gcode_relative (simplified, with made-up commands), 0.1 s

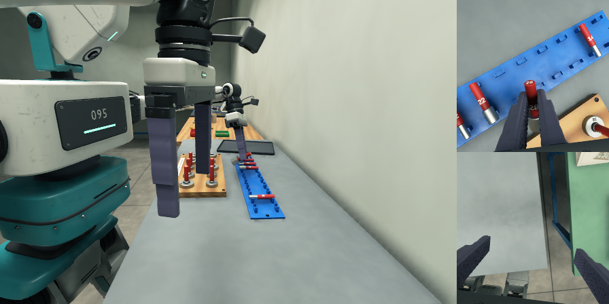R 420 -160 225, 0 0 -100, 0 -100 0, 128. L 438 381 99, 26 -24 -94, -13 -97 21, 14. Base. Camera 534 -454 367, -18 94 -29, 98 19 2

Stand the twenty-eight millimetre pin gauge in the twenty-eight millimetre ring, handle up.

T2 G91 G1 X-7.8 Y2.3 Z1.2 A-1.0 B-3.5 C-1.9 S7.6
